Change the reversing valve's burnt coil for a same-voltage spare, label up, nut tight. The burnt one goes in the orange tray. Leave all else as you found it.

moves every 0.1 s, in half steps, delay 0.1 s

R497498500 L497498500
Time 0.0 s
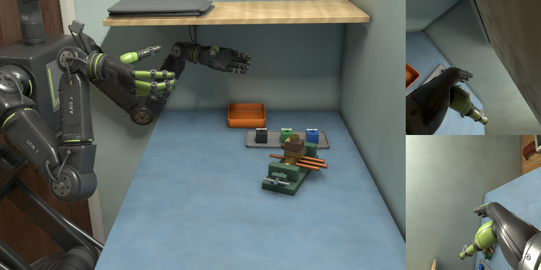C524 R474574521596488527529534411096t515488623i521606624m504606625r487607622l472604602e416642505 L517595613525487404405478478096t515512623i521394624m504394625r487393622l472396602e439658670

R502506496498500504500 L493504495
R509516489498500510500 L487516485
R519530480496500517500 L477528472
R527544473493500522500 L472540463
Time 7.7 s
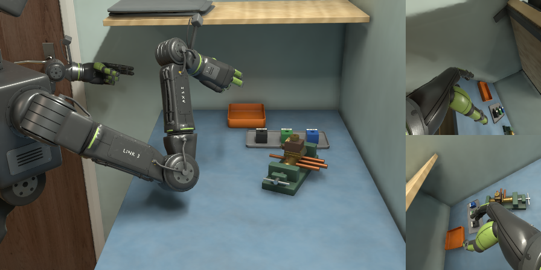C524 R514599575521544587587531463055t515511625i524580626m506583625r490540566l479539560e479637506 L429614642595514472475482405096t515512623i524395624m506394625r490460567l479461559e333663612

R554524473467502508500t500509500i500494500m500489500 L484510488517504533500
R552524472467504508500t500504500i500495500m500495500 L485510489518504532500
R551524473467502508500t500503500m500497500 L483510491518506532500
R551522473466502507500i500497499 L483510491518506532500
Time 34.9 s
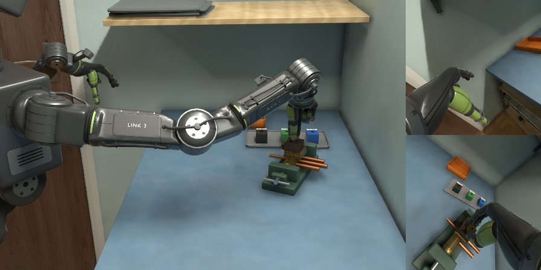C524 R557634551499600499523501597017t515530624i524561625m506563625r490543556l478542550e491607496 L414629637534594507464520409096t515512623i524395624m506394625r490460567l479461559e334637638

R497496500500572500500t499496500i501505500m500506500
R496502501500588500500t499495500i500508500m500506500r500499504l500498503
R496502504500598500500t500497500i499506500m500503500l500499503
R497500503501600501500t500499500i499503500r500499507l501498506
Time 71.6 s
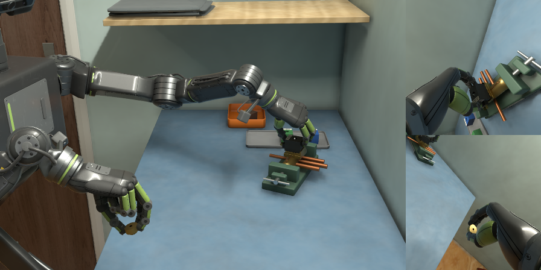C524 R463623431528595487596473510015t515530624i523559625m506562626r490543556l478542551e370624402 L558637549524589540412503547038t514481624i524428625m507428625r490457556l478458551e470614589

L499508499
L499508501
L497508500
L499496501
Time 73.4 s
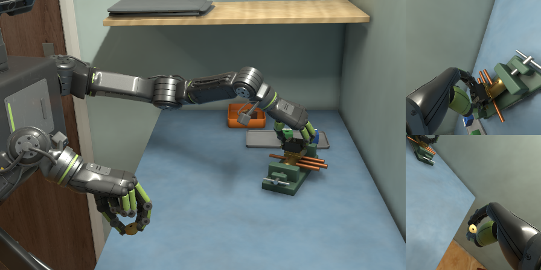C524 R463623431528595487596473510015t515530625i524559625m507562626r490543556l478542551e370624402 L558638548524589540412503547043t515484624i524426626m507426626r490457556l478458551e470615589

Lt500507500i500491500m500491500r500501504l500501504
Lt500503500r500503504l501503504
Lt500499500m500499500r500502506l501502505
L499498501l500500503
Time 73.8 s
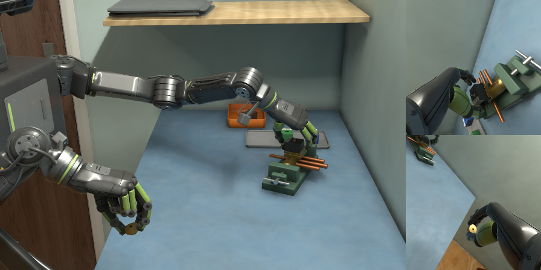C524 R463623431528595487596473510015t515530625i524559625m507562626r490543556l478542551e370624402 L558638548524589540412503547062t515492624i524416626m507415626r490458560l478460555e470615589

Lr500500504l500500503
hold
Lr500500502
hold
L499490501
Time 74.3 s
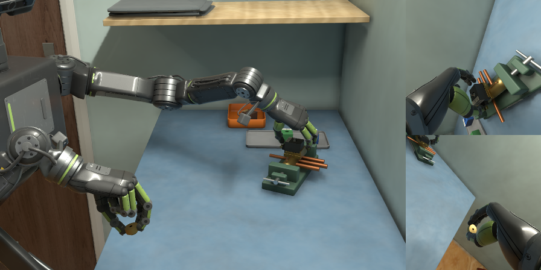C524 R463623431528595487596473510015t515530625i524559625m507562626r490543556l478542551e370624402 L558638548524589540412503547061t515491624i524415626m507415626r490460566l478461559e470615589

L499474501
L492454500497500500500
L476438497493498498500
L454440493486494499500
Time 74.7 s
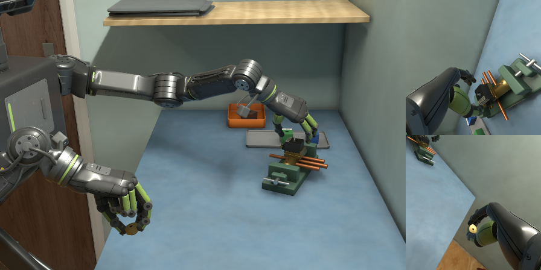C524 R463623431528595487596473510015t515530625i524559625m507562626r490543556l478542551e370624402 L557632548524589538411504546061t515491624i524415626m507415626r490460566l478461559e470613589

L426464486475490499500
Rt502514496 L405488481466486498500
L395500482466486498500
L395506479465486497500
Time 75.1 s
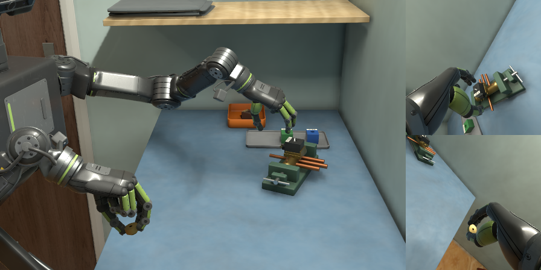C524 R463623431528595487596473510015t515530625i524559625m507562626r490543556l478542551e370624402 L539625544523595522408514537061t515491624i524415626m507415626r490460566l478461559e468617597

L394512477466486495500e471550537
L396514478468486494500
L403514479468488494500
L415512483472490496500
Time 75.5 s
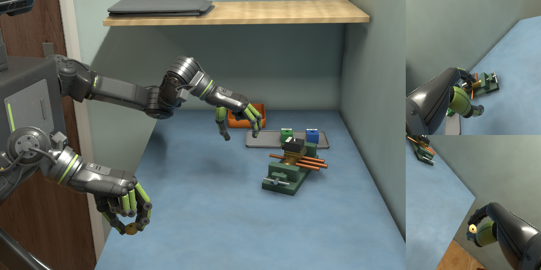C524 R463623431528595487596473510015t515530624i524559625m507562626r490543556l478542551e370624402 L517628538527596500406527523061t515491624i524415626m507415626r490460566l478461559e462628605

L437508487480492496500
L459504491487494498500
L480502496
hold
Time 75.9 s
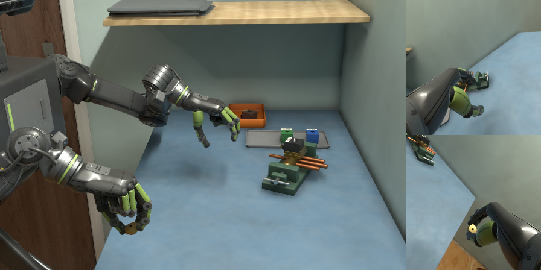C524 R463623431528595487596473510015t515530624i524559625m507562626r490543556l478542551e370624402 L505629535530595488406532514061t515491624i524415626m507415626r490460566l478461559e457636607

L499500501500500500500
hold
hold
hold
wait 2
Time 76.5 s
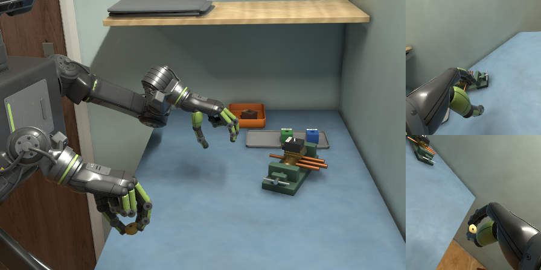C524 R463623431528595487596473510015t515530624i524559625m507562626r490543556l478542551e370624402 L505630535530595488406532514061t515491624i524415626m507415626r490460566l478461559e457636607

hold
B500500501
B500500507
B500500516
B500499526
L498498504 B500499535
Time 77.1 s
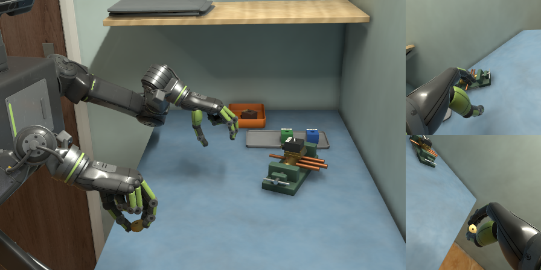C524 R466623434529595488595473513015t515530624i524559625m507562626r490543556l478542551e373624402 L505630540531595489406532511061t515491624i524415626m507415626r490460566l478461559e455636609

B500499544
Rt500514496m499492497 B499498552
B499498559
B500498565
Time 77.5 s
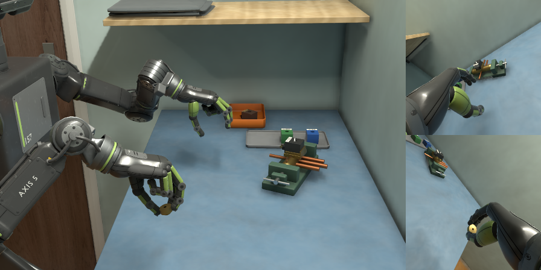C524 R479623449530595492592473527015t515530624i524559625m506562626r490543556l478542551e390624404 L502630559532595494405532497061t515491624i524415626m507415626r490460566l478461559e444636620

B500498569
B500498574
B500498577
B499498579
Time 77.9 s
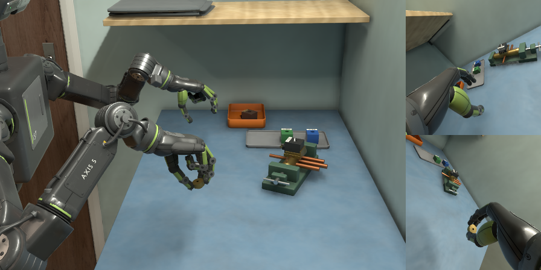C524 R494623474531595499584473546015t515530624i524559625m506563626r490543556l478542551e416624411 L492630587532595501408532477061t515491624i524415626m507415626r490460566l478461559e423636633

B499498580
B500498580
B500498577
B500498573
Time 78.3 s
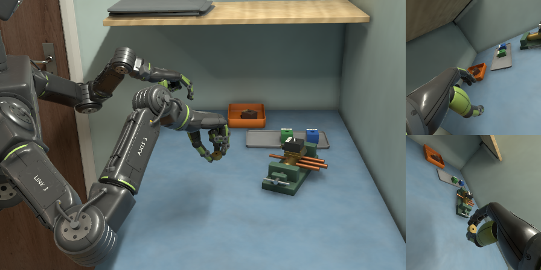C524 R503623506530595507571473565015t515530624i524559625m506563626r490543556l478542551e443624425 L474630615531595509417532455061t515491624i524415626m507415626r490460566l478461559e396636643

B500498569
B499498565
B499499559
B500499552
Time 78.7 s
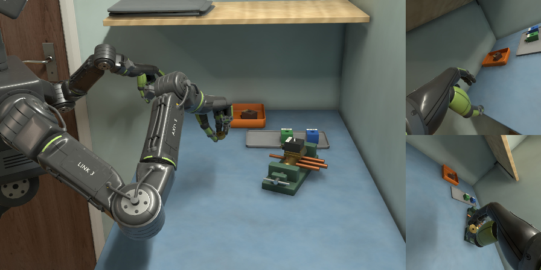C524 R505623534528595513555473579015t515530624i524559625m506563626r490543556l478542551e464624444 L454630635529595515428532438061t515491624i524415626m507415626r490460566l478461559e371636646

B500499544
B500499536
B500499527
B500499517
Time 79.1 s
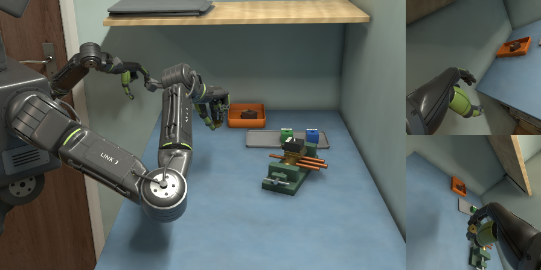C524 R504623551526595516545473585015t515530624i524559625m506563626r490543556l478542551e475624458 L440630645527595518436532430061t515491624i524415626m507415626r490460566l478461559e355636645

B500500507
hold
hold
hold
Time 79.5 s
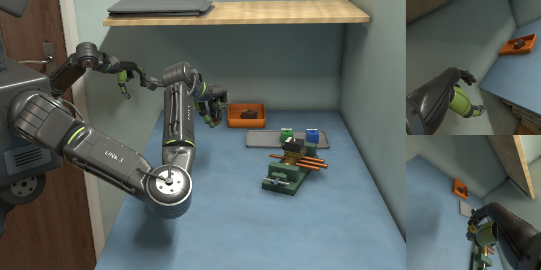C524 R503623554526595517543473586015t515530624i524559625m506563626r490543556l478542551e477624461 L438630646526595519438532428061t515491624i524415626m507415626r490460566l478461559e351636644

R520498498497500503500
R545498497495500507500
R571500495495498510500
R589500495494498511500t501515496
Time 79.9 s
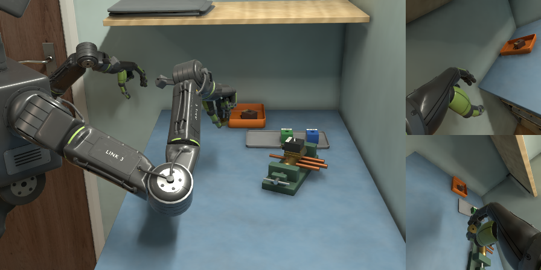C524 R510623553522596515544477587015t515530624i524559625m506563626r490543556l478542551e478623462 L438630646526595519438532429061t515491624i524415626m507415626r490460566l478461559e351636644

R601498492492500512500
R604496493491500514500t501516495i498495498m500490496
R607496493489498512500t501518494i498494498m500489495
R607498493489498512500i498493498
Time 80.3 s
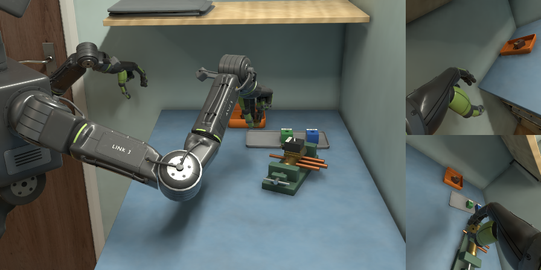C524 R533624552511599508545487588015t515531624i523559625m506563626r490543556l478542551e483620471 L438630646526595519438532429061t515491624i524415626m507415626r490460566l478461559e351636644

R599502494491500511500
R587504495492500510500t501518494i499493498
R567502494493500507500
R545500497494500503500
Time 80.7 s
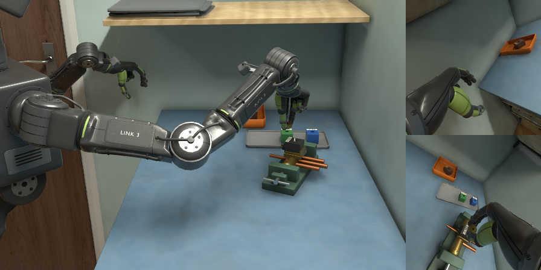C524 R553625550501600502544498590015t514531624i523559625m507563626r490543556l478542551e488611487 L438630646526595519438532429061t515491624i524415626m507415626r490460566l478461559e351636644

R523500498
hold
Rt501516495i499495498m499490496
Rt501513496i499496498m500491496
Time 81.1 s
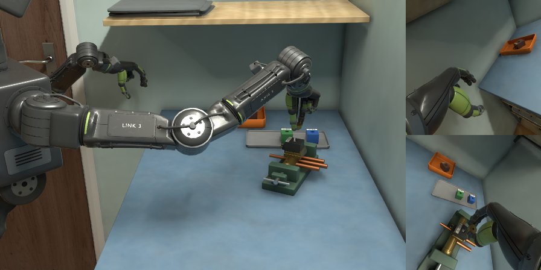C524 R558626550500600500544500590015t514531624i523559625m507563626r490543556l478542551e489605494 L438630646526595519438532429061t515491624i524415626m507415626r490460566l478461559e351636644

hold
R494504503500500494500
R490510504502500490500
R490514504502500490500
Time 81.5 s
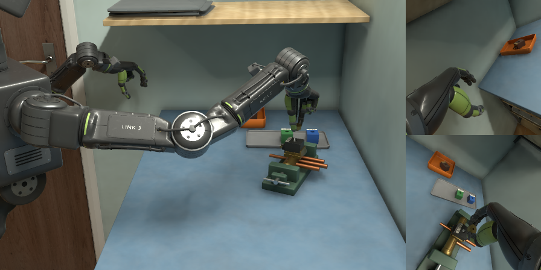C524 R557627550503600500544498590015t514531624i523559625m507563626r490543556l478542551e488607493 L438630646526595519438532429061t515491624i524415626m507415626r490460566l478461559e351636644

R493516504502500493500
R494516503
R496512501
R497504500
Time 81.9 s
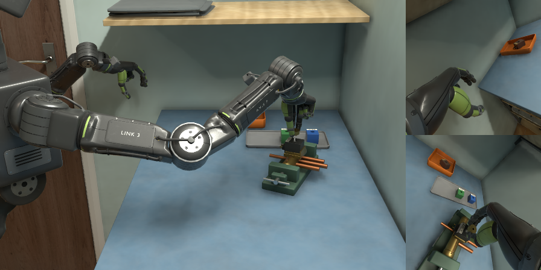C524 R557631550507600501544496590015t514531624i523559625m507563626r490543556l478542551e488612489 L438630646526595519438532429061t515491624i524415626m507415626r490460566l478461559e351636644

hold
hold
hold
R496500501
R496504501
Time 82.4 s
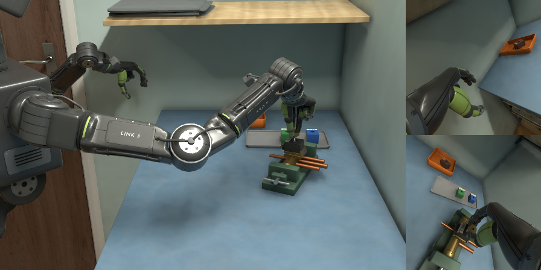C524 R557631550507600501544496590015t514531624i523559625m507563626r490543556l478542551e487613489 L438630646526595519438532429061t515491624i524415626m507415626r490460566l478461559e351636644

R497504503
R499502501
R499502501
R497502500
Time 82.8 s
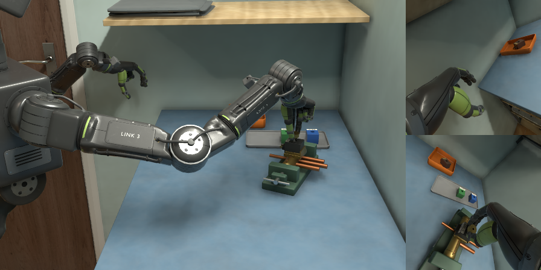C524 R557633551507600501544496590015t514531624i523559625m507563626r490543556l478542551e487613489 L438630646526595519438532429061t515491624i524415626m507415626r490460566l478461559e351636644

R497502500
R499502499
R497504500
R497504500
